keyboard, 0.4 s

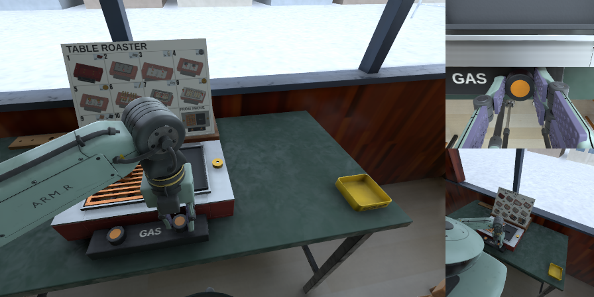R -96 403 227, 0 100 0, 99 0 16, 34. Base. Camera 476, 0 65 76, 100 0 0

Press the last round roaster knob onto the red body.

> f6 x12
